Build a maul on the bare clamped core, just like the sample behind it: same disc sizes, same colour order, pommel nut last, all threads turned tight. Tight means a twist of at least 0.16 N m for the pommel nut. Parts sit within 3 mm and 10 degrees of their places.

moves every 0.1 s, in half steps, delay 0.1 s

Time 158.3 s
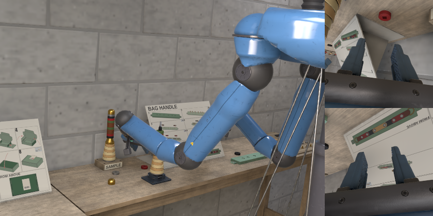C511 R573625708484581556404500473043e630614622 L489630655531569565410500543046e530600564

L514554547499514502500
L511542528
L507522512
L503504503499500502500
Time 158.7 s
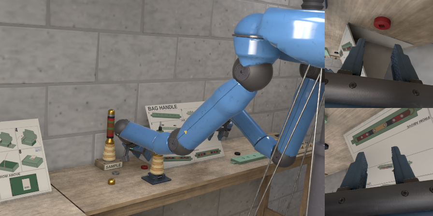C511 R573625708484581556404500473043e630614622 L492642666538569561415500553046e525593573

hold
L500500500
hold
L502502501
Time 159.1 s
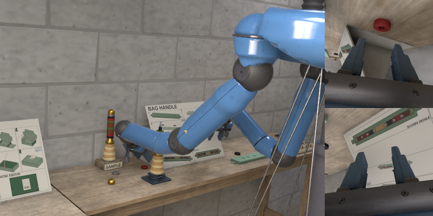C511 R573625708484581556404500473043e630614622 L492643666538570561415500553046e526592574

L505518505
L506534510
L505536512
L506530510
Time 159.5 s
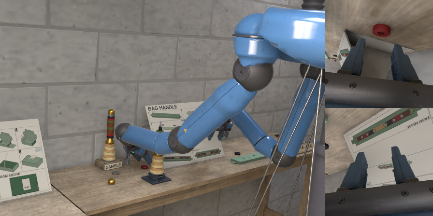C511 R573625708484581556404500473043e630614622 L493647668538570561415500553046e525591575

L504520507
L501512502
L499504502500500500500
hold
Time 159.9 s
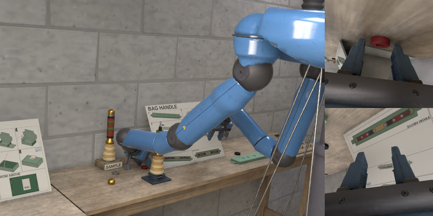C511 R573625708484581556404500473043e630614622 L494652669538570561415500553046e524589577

hold
L501500498500500500480
hold
hold
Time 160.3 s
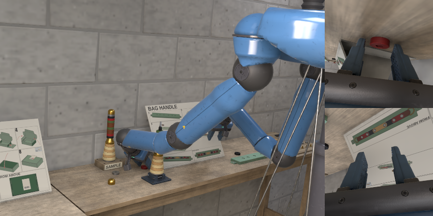C511 R573625708484581556404500473043e630614622 L494652669538570561415500553046e524589577

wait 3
L500498500500500500495
hold
hold
L500500500
hold
L500496500
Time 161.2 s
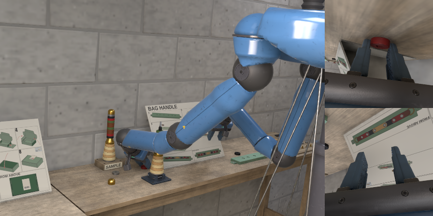C511 R573625708484581556404500473043e630614622 L494652669538570561415500553030e524589577

L499476498500498500500
L496452493500494500500
L488426482500488500500
L482410473500482500500
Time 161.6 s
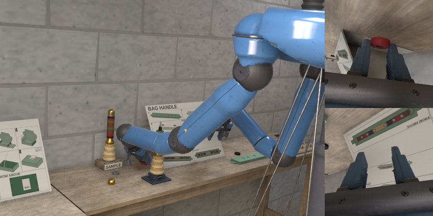C511 R573625708484581556404500473043e630614622 L493645668536570562414500550030e526592575

L480404468500478500500
L482404466501476498500
L484404465501474498500
L489404464500474500500
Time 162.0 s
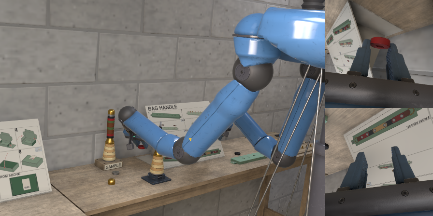C511 R573625708484581556404500473043e630613622 L489624661524570567406500534030e530599568

L497406464500472500500
L506406462501470498500
L518412461501466498500
L529418460500464500500
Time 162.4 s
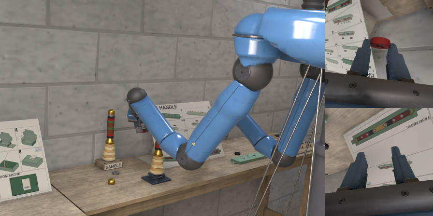C511 R573625708484581556404500473043e630614622 L489603652509570571401500512030e533602563

L544430458500466500500
L554438454500466500500
L555454457500470500500
L551472464500476500500
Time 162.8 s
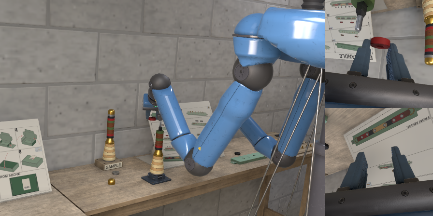C511 R573625708484581556404500473043e630614622 L499588643489569571401499486030e540606561

L537492479501482498500
L523504492500490500500
L510506501500496500500
hold
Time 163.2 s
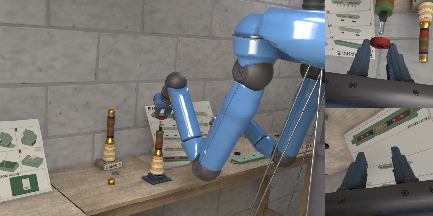C511 R573625708484581556404500473043e630614622 L506587639481569570403499474030e546609558

L500502500
hold
hold
L502506501
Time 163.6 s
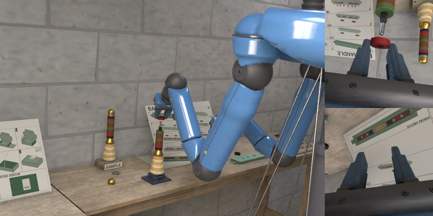C511 R573625708484581556404500473043e630614622 L506587639481569570403500474030e547609558

L501514498
L501520498
L500522500
L500528500
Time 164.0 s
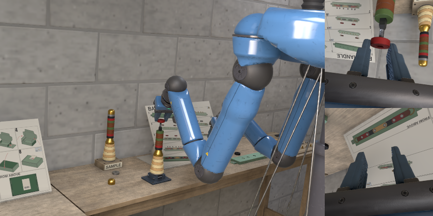C511 R573625708484581556404500473043e630614622 L506590639481569570403500474030e548610556

L500532500
L500526500
L501516498
L500514500
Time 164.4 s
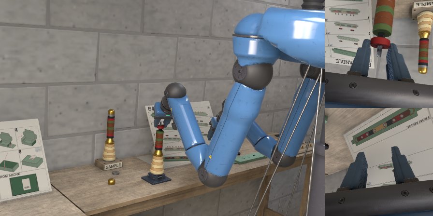C511 R573625708484581556404500473043e630614622 L506596639481569570403500474030e551611552

L500518500498500499513
hold
hold
L500500500
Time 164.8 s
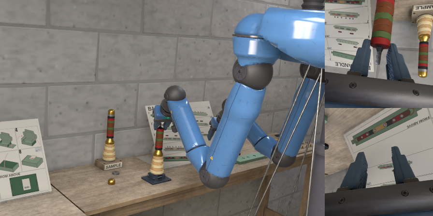C511 R573625708484581556404500473043e630614622 L506599639481570569403500474035e552612551

hold
hold
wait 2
R519508515500496500503 L504492478
R539516533500494500500 L501486457500496500500
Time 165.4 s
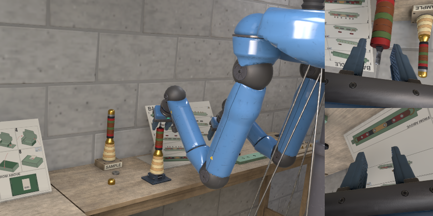C511 R573625708484581556404500473043e630614622 L506599638481570569403500474043e552612551

R556524548500490500500 L483490438500488500500
R569530560500486500500 L464502426500482500500
R574532565500486500500 L444514429500476500500
R575532568500486500500 L430522436500474500500
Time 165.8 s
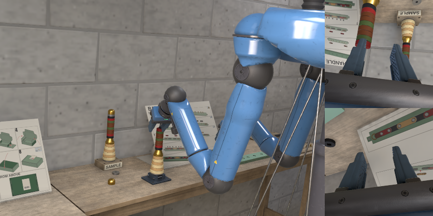C511 R586632720479581554406499465046e634614623 L501598624474570567407500464043e554613545

R575528568502486501500 L422524442500472500500
R578524566502486501500 L421526446500470500500
R581520563501486498500 L421528448499470502500
R578516558501486498500 L423528448499472502500
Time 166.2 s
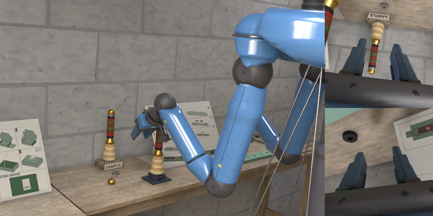C511 R603638735473581552411499455046e637613629 L484603611461569560416500445043e556614540

R550522544500490500500 L431524455500474500500
R521530528 L442520462500478500500
R505522512 L456516472500484500500
L468510479499488502500
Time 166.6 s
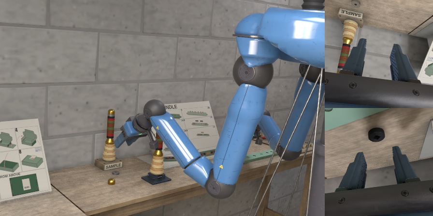C511 R612643744470581550414499449046e640611636 L469609601450569552428500431043e555614538

L485504488
hold
hold
hold
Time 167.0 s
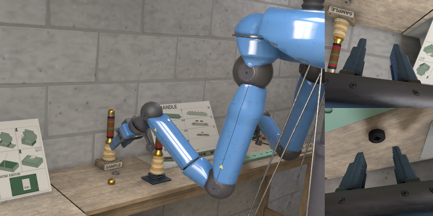C511 R612643744470581550414499449046e640611636 L467610600448569551430500429043e555614538

hold
hold
R495518505
R491534510
R493536513 L500500500
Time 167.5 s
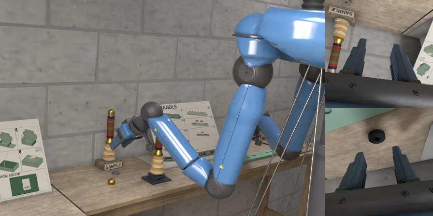C511 R612645744470581550414499450046e640611636 L467610600448569551430500429043e555614538

R495530511
R496520507
R497510503
hold
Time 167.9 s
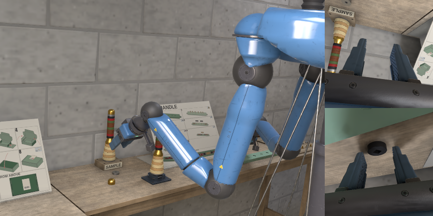C511 R610652746470581550414499449046e639610638 L467610600448569551430500429043e555614538

hold
R500500500500500500479
hold
hold
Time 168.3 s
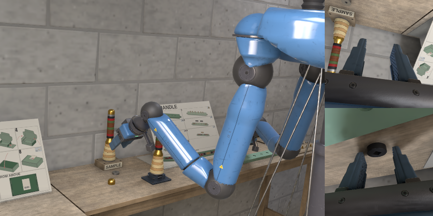C511 R610652747470581550414499449046e639610638 L467610600448569551430500429043e555614538

hold
hold
hold
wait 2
R489480487500496500500
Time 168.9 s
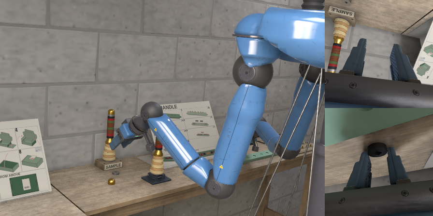C511 R610652747470581550414499449030e639610638 L467610600448569551430500429043e555614538

R472462472500494500500
R453454452500490500500
R434454435500484500500
R426460427500482500500
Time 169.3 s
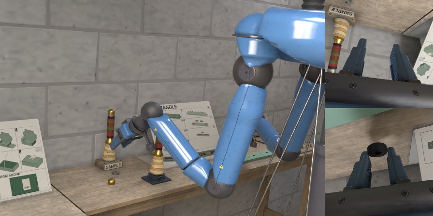C511 R603644739467581549417500444030e638611634 L467610600448569551430499429043e555614538

R424462426500482500500
R423464424500482500500
R423464424499482502500
R425462424499482502500
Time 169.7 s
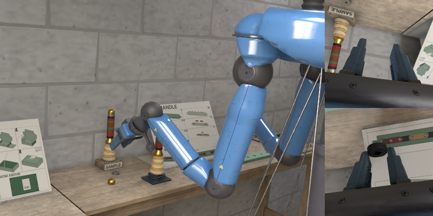C511 R586636722461581544425500434030e637613626 L467610600448569551430499429043e555614538

R422460426500480500500
R422460426500480500500
R424460426498482501500
R426458427498482501500
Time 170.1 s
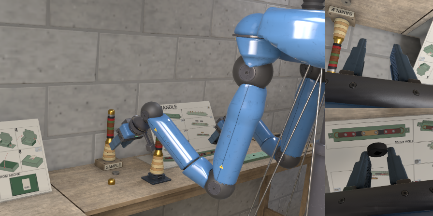C511 R570627705456581539435500424030e635614622 L467610600448569551430500429043e555614538

R426456427500482500500
R427456425500482500500
R426456427499482502500
R426454427499482502500
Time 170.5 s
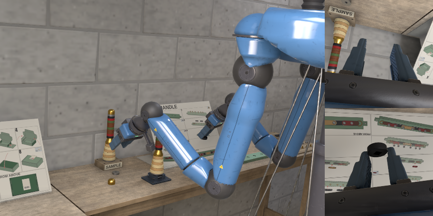C511 R554618689451581532445500416030e630614621 L467610600448569551430499429043e555614538

R426454427500482500500
R426454427500482500500
R428452427498482499500
R431452426498482499500
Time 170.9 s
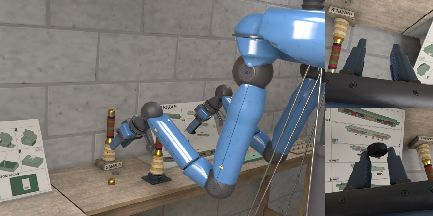C511 R538608672447581526457500410030e622612623 L467610600448569551430499429043e555614538

R431452426499482502500
R430452428499482502500
R432450428500482500500
R433450426500482500500
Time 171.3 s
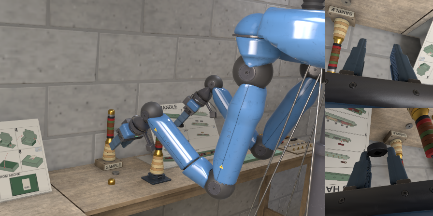C511 R523597656444581518469500405030e609607623 L467610600448569551430499429043e555614538

R433452426500484500500
R436460436500486500500
R445470448499488502500
R460486465498490501500
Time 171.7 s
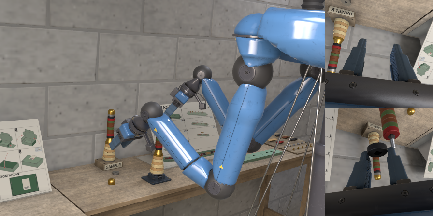C511 R509588641443581512481501402030e595600621 L467610600448569551430500429043e555614538

R473496478
R486500490500498500500
hold
hold
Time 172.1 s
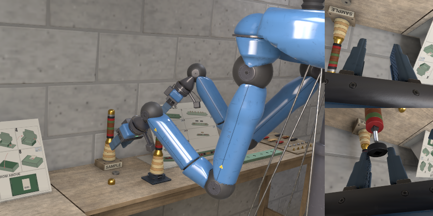C511 R503587637442581509484500401030e591598619 L467610600448569551430500429043e555614538

hold
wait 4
R500508500
R500516500
R500520500
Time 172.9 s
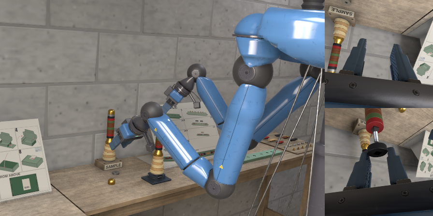C511 R503588637442581509484500401030e591598619 L467610600448569551430500429043e555614538

R500522500
R500524500
R500524500
R500522500
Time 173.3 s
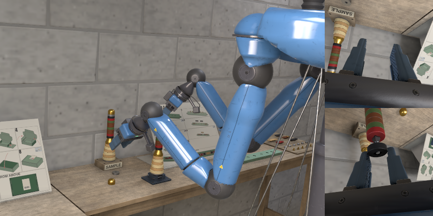C511 R503593637442581509484500401030e594600618 L467610600448569551430500429043e555614538

R501520498500498500513
hold
R502502501
hold
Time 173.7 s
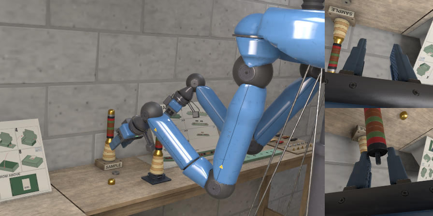C511 R503597637442581509485500401030e596602618 L467610600448569551430500429043e555614538

hold
hold
hold
hold
R523490500500502500500 L499514518500504500503
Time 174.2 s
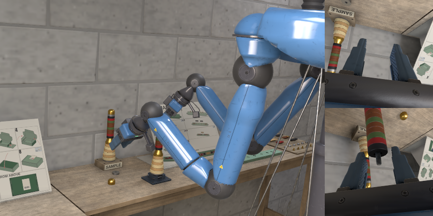C511 R504597637442581509485500401043e596602618 L467610600448569551430500429043e555614538

R549484503500504500500 L497530541500510500500
R573488521500512500500 L496544561500514500500
R587498546500520500500 L495554575500516500500
R586506566500524500500 L495558581500518500500
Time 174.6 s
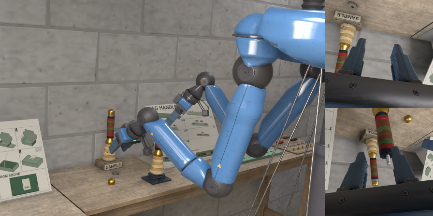C511 R515594640443581513478500402043e601604618 L466617610453569554424500435046e554614539

R578512581500526500500 L495560581500520500500
R570512589500526500500 L495558581500520500500
R567510592500528500500 L496556584500520500500
R567508592500528500500 L498552586500520500500
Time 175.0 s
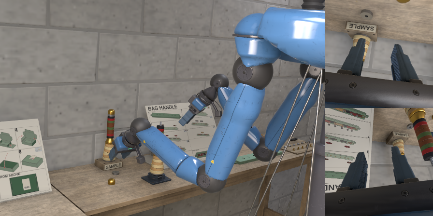C511 R532597658446581523460499408043e611609621 L465630628461570560416500446046e549613545

R567506590501528498500 L497548582500520500500
R567502590501528498500 L497544559500514500500
R568500588500528500500 L494536531
R562498577500524500500 L497520512
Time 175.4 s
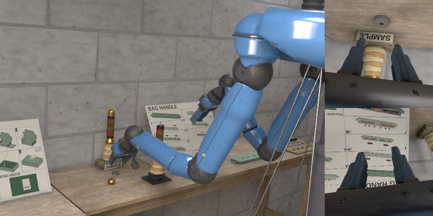C511 R546598678452581534442499419043e617610626 L464641643469570564410500457046e542609552

R552496563502520499500
R539496548502516499500
R528496534500512500500
R514498518
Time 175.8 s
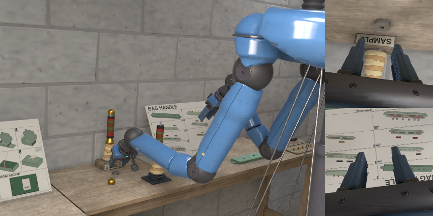C511 R557597691457581540431500428043e620609630 L464643644469570565410500457046e542609553

hold
hold
hold
hold
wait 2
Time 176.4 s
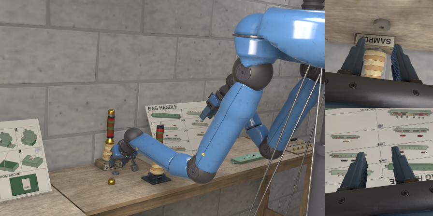C511 R558597693458581541430500429043e620609631 L464643644469570564410500457046e542609553

hold
L497518505
L495536511
R498498499 L494538513
L495528511
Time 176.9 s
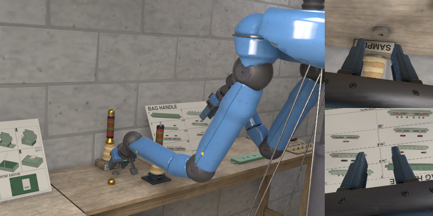C511 R558597693458581541430500429043e620609631 L463648645469570564410500457046e541608554

L496520507
L499512504
hold
hold
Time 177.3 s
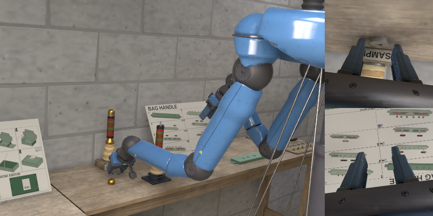C511 R558597693458581541430500429043e620609631 L462652647469570564410500457046e540607555

L501500498500500500480
hold
L500498500
hold
hold
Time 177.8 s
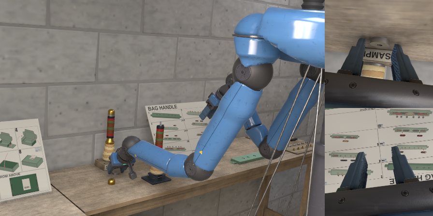C511 R558597693458581541430500429043e620609631 L462652647469570564410500457046e540608555

L500500500
hold
hold
hold
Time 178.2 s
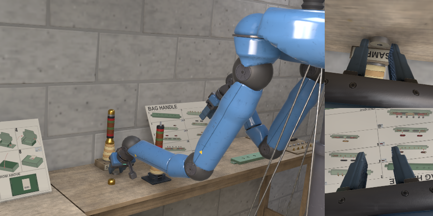C511 R558597693458581541430500429043e620609631 L462652647469570564410500457030e540607555

hold
hold
L500498500500500500495
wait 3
L505476495500502500500
L513450491
L525426484500504500500
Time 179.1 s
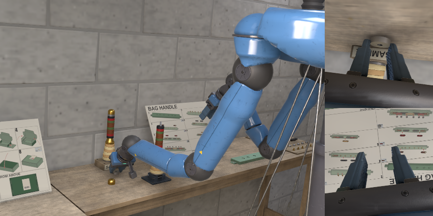C511 R557597693458581541430500429043e620609631 L462650646469570565410500457030e540608555

L537412479500506500500
L544408474500506500500
L549410472500508500500
L549410472500508500500
